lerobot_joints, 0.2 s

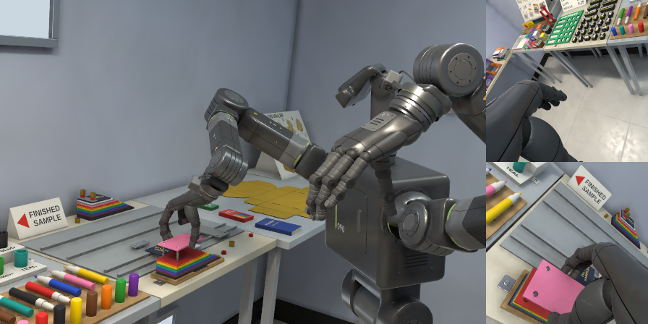R joints 126 27 -114 116 81 -95 132, 462 -142 89, 0 0 -100, 67 -75 0, 53, tips 15 12 125, 24 80 125, 6 80 125, -10 43 56, -22 42 51. L joints 19 112 24 88 110 -89 7, 382 494 354, 0 0 -100, -100 0 0, 96, tips 15 12 123, 21 -106 124, 4 -106 125, -13 -107 122, -28 -104 102. Torso joints 213. Base. Camera 788 1195 556, -32 -93 -19, -95 31 10
{"right_j1.pos": 126.1, "right_j2.pos": 27.0, "right_j3.pos": -114.2, "right_j4.pos": 115.9, "right_j5.pos": 81.5, "right_j6.pos": -95.1, "right_j7.pos": 131.8, "right_grip.pos": 56, "right_thumb_x.pos": 15.0, "right_thumb_y.pos": 11.8, "right_thumb_z.pos": 124.6, "right_index_x.pos": 24.1, "right_index_y.pos": 80.0, "right_index_z.pos": 125.2, "right_middle_x.pos": 6.2, "right_middle_y.pos": 80.4, "right_middle_z.pos": 125.3, "right_ring_x.pos": -9.9, "right_ring_y.pos": 42.6, "right_ring_z.pos": 55.8, "right_little_x.pos": -21.8, "right_little_y.pos": 41.8, "right_little_z.pos": 50.6, "left_j1.pos": 19.3, "left_j2.pos": 111.9, "left_j3.pos": 24.1, "left_j4.pos": 87.7, "left_j5.pos": 109.9, "left_j6.pos": -88.8, "left_j7.pos": 6.7, "left_grip.pos": 100, "left_thumb_x.pos": 15.0, "left_thumb_y.pos": 12.0, "left_thumb_z.pos": 123.1, "left_index_x.pos": 21.1, "left_index_y.pos": -105.6, "left_index_z.pos": 124.2, "left_middle_x.pos": 4.0, "left_middle_y.pos": -106.2, "left_middle_z.pos": 125.3, "left_ring_x.pos": -12.6, "left_ring_y.pos": -106.9, "left_ring_z.pos": 121.5, "left_little_x.pos": -28.2, "left_little_y.pos": -104.4, "left_little_z.pos": 102.2, "t1.pos": 213.1, "forward.pos": 0.0, "left.pos": 0.0, "turn_left.pos": 0.0}

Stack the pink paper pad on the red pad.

{"right_j1.pos": 125.3, "right_j2.pos": 26.8, "right_j3.pos": -114.6, "right_j4.pos": 116.0, "right_j5.pos": 80.6, "right_j6.pos": -94.8, "right_j7.pos": 132.5, "right_grip.pos": 40, "right_thumb_x.pos": 16.0, "right_thumb_y.pos": 24.9, "right_thumb_z.pos": 123.3, "right_index_x.pos": 23.6, "right_index_y.pos": 73.8, "right_index_z.pos": 125.3, "right_middle_x.pos": 6.1, "right_middle_y.pos": 74.8, "right_middle_z.pos": 124.2, "right_ring_x.pos": -10.0, "right_ring_y.pos": 42.8, "right_ring_z.pos": 55.7, "right_little_x.pos": -21.1, "right_little_y.pos": 40.9, "right_little_z.pos": 50.9, "left_j1.pos": 19.3, "left_j2.pos": 111.9, "left_j3.pos": 24.1, "left_j4.pos": 87.7, "left_j5.pos": 109.9, "left_j6.pos": -88.7, "left_j7.pos": 6.7, "left_grip.pos": 100, "left_thumb_x.pos": 15.0, "left_thumb_y.pos": 12.0, "left_thumb_z.pos": 123.1, "left_index_x.pos": 21.1, "left_index_y.pos": -105.6, "left_index_z.pos": 124.2, "left_middle_x.pos": 4.0, "left_middle_y.pos": -106.2, "left_middle_z.pos": 125.3, "left_ring_x.pos": -12.6, "left_ring_y.pos": -106.9, "left_ring_z.pos": 121.5, "left_little_x.pos": -28.2, "left_little_y.pos": -104.4, "left_little_z.pos": 102.2, "t1.pos": 213.1, "forward.pos": 0.0, "left.pos": 0.0, "turn_left.pos": 0.0}
